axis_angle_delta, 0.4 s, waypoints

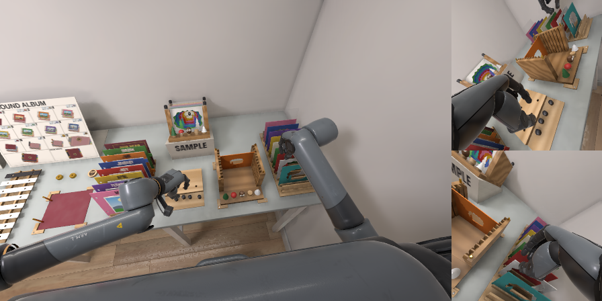R 485 -300 185, -16 -1 -99, 99 1 -16, 13, tips 17 32 123, 25 62 125, 6 62 124, -13 40 66. L 406 122 138, 0 -1 -100, -82 57 0, 12, tips 17 -26 123, 25 -67 124, 6 -43 74, -13 -40 66. Base. Head -8 55. Camera 122 -10 777, 57 -8 -82, -14 -99 0

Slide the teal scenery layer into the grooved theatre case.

right position: -2.5 -7.0 -2.6; rotation: 0.02 -1.00 0.02 8.4; gripper: 1.4; thumb: 0.0 0.0 0.0; index: 0.0 0.0 0.0; middle: 0.0 0.1 0.0; ring: 0.0 0.0 -0.1
left position: 0.0 0.0 0.0; rotation: 0.63 -0.78 0.02 0.1; thumb: -0.1 -0.1 0.0; index: 0.0 -0.1 0.1; middle: 0.0 0.0 0.0; ring: 0.0 0.0 -0.1
base: 0.0 0.0 0.0
